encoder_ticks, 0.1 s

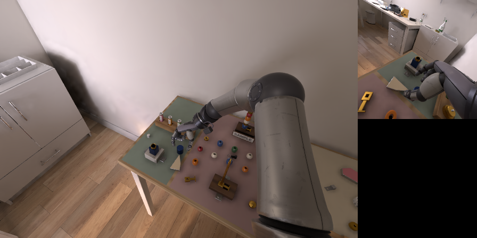R joints 119 29 2 80 36 -52 -88, 500 -189 85, -33 30 -90, 67 74 0, 30, tips 13 10 104, 13 69 105, 5 36 63, -8 34 56. Torso joints 780. Base. Head -22 46. Camera 126 -31 654, 65 -26 -72, -37 -93 0
3407,2376,2074,2961,2452,1454,1045,30,13,10,104,13,69,105,5,36,63,-8,34,56,780,0,0,2048,1801,2568

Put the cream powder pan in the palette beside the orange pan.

3382,2378,2096,2988,2458,1502,1010,30,13,10,104,12,69,105,5,36,63,-8,34,56,780,0,0,2048,1801,2568
